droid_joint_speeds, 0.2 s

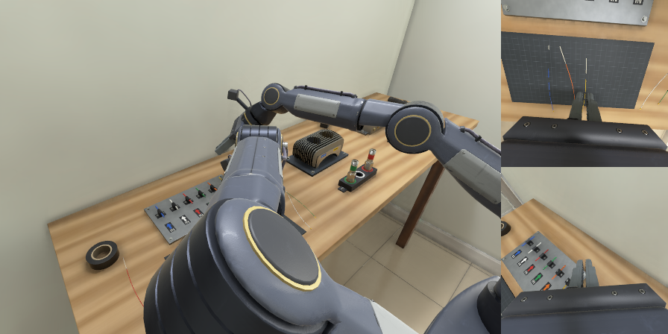R joints -17 73 -9 24 16 50 -40, 784 47 100, 50 50 -71, 70 -71 0, 4. L joints 20 46 51 88 126 -78 43, 508 147 46, 0 0 -100, -2 -100 0, 7. Torso joints 442. Camera 209 420 499, 63 -54 -56, -64 -77 1

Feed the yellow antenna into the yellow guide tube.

[0.00, 0.00, 0.00, -0.01, 0.00, 0.00, 0.00, 0.93, 0.01, 0.12, -0.12, 0.12, -0.10, 0.22, 0.21, 0.92, 0.000]
